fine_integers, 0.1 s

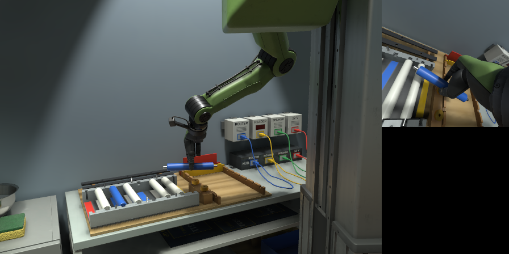R 206 -454 118, 2 5 -100, 12 -99 -5, 10, tips 15 29 124, 15 63 125, 6 45 63, -10 42 56. Base. Camera 182 591 437, 2 -98 -18, -100 -1 -3
20581,-45396,11752,-30841,-1786,-406,1000,1485,2914,12435,1513,6341,12533,640,4487,6305,-1004,4245,5601,0,0,0

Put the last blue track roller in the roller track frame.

22296,-45266,11838,-30957,625,-1065,0,1673,4428,12040,1730,4877,12052,637,4493,6303,-1002,4249,5593,-8,0,5
